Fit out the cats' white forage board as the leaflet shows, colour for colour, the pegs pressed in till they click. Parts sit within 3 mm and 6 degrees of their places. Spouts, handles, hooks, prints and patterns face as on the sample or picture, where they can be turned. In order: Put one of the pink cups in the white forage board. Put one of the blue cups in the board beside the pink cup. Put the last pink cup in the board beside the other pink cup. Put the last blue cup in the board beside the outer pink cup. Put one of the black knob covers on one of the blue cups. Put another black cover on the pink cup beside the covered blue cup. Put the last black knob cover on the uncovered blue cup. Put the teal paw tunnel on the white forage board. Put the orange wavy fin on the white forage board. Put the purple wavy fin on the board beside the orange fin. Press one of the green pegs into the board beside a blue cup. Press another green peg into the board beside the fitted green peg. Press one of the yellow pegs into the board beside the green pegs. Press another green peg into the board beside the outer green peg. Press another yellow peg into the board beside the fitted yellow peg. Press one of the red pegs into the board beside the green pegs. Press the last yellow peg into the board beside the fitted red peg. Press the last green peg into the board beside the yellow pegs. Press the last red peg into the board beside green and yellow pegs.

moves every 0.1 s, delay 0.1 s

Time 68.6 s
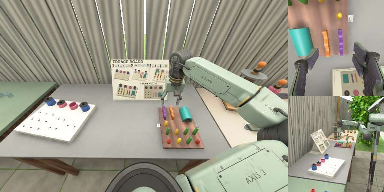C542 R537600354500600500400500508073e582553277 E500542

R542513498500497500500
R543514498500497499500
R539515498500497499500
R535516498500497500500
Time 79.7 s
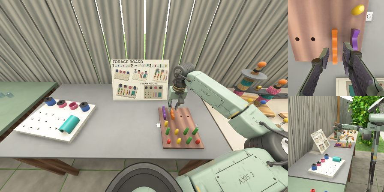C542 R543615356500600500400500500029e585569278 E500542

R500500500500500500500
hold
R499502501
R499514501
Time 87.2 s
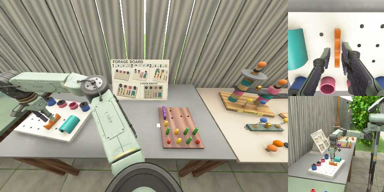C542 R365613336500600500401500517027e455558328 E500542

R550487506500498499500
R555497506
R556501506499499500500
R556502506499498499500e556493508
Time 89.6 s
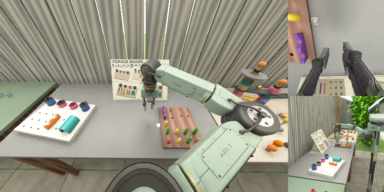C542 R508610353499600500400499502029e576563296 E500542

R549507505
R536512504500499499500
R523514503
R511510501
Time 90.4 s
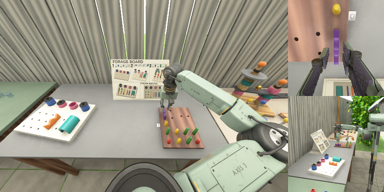C542 R531615356500600500400500500029e583568284 E500542

R499514501
R499526501
R500527501
R500519500500500500471
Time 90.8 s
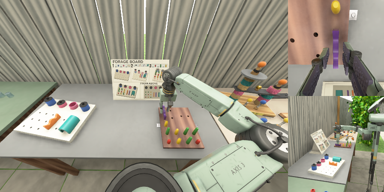C542 R530621356500600500400500500029e583571284 E500542

R500510500
hold
R500501500
hold
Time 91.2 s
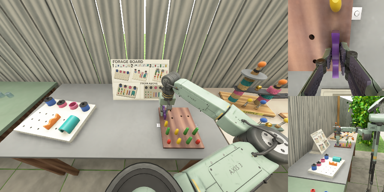C542 R531627356500600500400500500013e583574284 E500542

hold
R500487500
R498474499
R484469498
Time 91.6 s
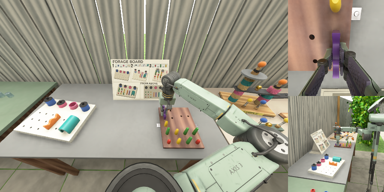C542 R530625356500600500400500500012e583573284 E500542

R468473496500501500500
R456482495
R450492494500502501500
R448496493
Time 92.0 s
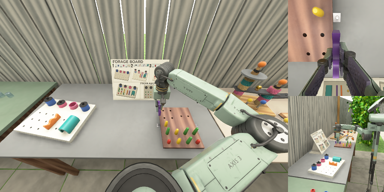C542 R518613355501600500400501501012e580566290 E500542

R447497493500501500500
R447498493500502500500
R447498493
R449498493500501501500
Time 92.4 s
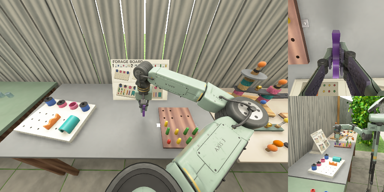C542 R495612351501600500400501504012e570562304 E500542

R447497493500501501500
R447497493500502501500
R446498493500502501500
R448498494
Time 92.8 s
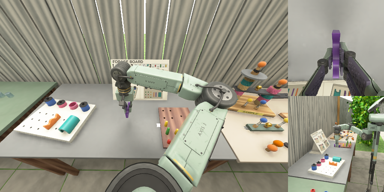C542 R471611348501600500400501506012e556558318 E500542

R448497494500501501500
R448497493500502500500
R447497493500502500500
R447497493
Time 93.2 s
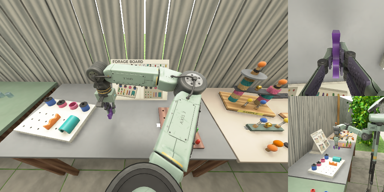C542 R448610345501600500400501508012e537554330 E500542

R447498493500501501500
R447498493500502501500
R448497493501502501500
R448497493
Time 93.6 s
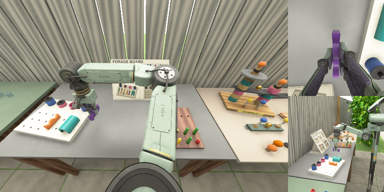C542 R425609341501600499401501511012e515552336 E500542

R448497494501501501500
R448498494500502501500
R447498493500502501500
R448499493
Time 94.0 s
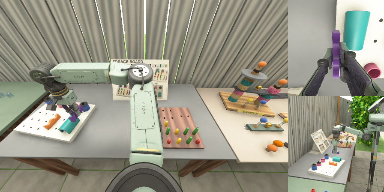C542 R402608338501600500401501513012e492552337 E500542

R449502494501501501500
R454512495501502501500
R462521496
R476525498
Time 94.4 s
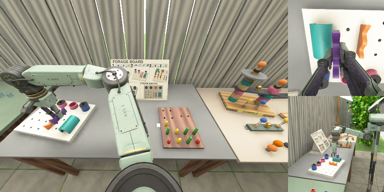C542 R379609335500600500401501516012e469554333 E500542

R491523500500501500500
R499515501
hold
hold
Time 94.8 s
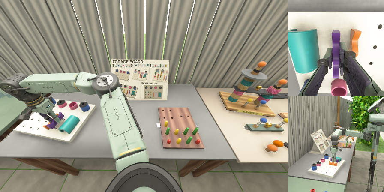C542 R373618334501600500401501517012e463559332 E500542

hold
hold
R500502501
R500505502
R500509501
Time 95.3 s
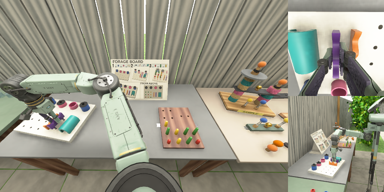C542 R373619334500600500401500517012e463559332 E500542

R500512500
R500513500
R500512501
R500509501
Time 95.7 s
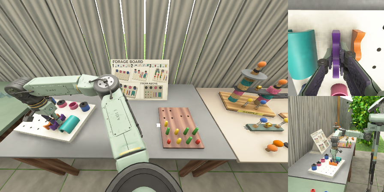C542 R373623334500600500401500517012e463561332 E500542

R500506500
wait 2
R500503500
R500501500500499500511
R500500500
hold
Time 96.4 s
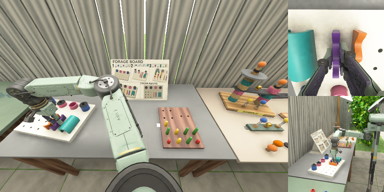C542 R373624334500600500401500516012e463562332 E500542

hold
R500498501
R500487501
R501473500
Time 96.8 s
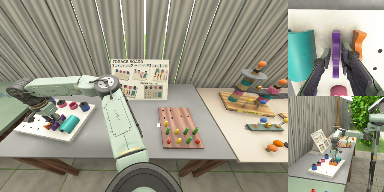C542 R373623334500600500401500516023e463561332 E500542

R505461499
R513457498500500500510
R529467498
R544479497
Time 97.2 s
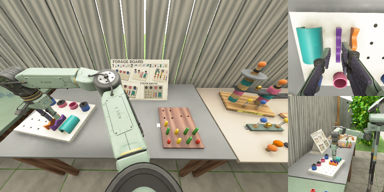C542 R376608334500600500401500516024e466554332 E500542

R552491496
R552498495
R553501496
R553501496
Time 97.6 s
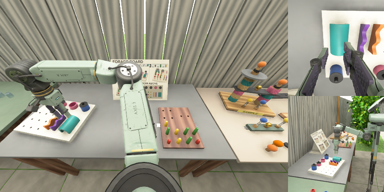C542 R397603332500600501401500516033e487549336 E500542

R554501495
R553502495
R553502495
R553501495e552499488
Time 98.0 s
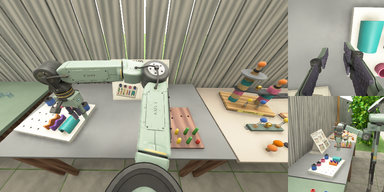C542 R420603331500600501401500516033e510549336 E500542

R554501495
R553501496
R554502496
R554502495
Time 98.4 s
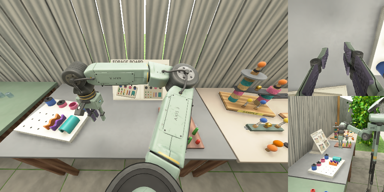C542 R444603329500600500401500516033e534550329 E500542

R553501495
R553501496
R553501496
R554501496
